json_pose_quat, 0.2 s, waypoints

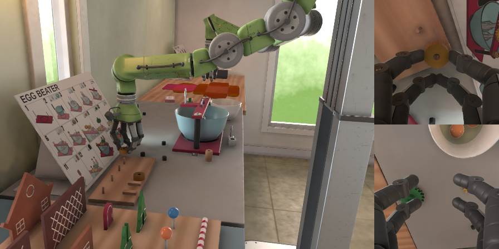R 394 -432 1007, 0 0 -100, 15 99 0, 43, tips 19 -30 146, 18 29 147, -18 30 147, -18 -30 147. L 597 211 871, 0 0 -100, 91 -40 0, 25, tips 18 20 146, 18 -21 146, -18 -5 146, -18 5 146. Base. Camera 265 1153 1269, 14 -94 -31, -99 -15 3
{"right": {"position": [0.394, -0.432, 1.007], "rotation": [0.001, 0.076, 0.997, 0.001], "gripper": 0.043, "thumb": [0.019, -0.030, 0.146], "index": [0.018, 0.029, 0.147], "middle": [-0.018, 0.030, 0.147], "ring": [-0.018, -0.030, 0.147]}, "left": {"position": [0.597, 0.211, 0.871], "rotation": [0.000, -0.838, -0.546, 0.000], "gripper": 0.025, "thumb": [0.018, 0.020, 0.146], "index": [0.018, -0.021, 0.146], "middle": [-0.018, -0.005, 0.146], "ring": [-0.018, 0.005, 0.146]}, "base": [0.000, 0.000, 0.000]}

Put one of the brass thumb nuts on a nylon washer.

{"right": {"gripper": 0.044, "index": [0.018, 0.029, 0.146]}, "left": {"position": [0.591, 0.210, 0.885], "rotation": [0.001, -0.732, -0.681, 0.000], "gripper": 0.011, "thumb": [0.018, 0.002, 0.139], "index": [0.018, 0.003, 0.136], "middle": [-0.018, 0.018, 0.133], "ring": [-0.018, -0.017, 0.133]}}
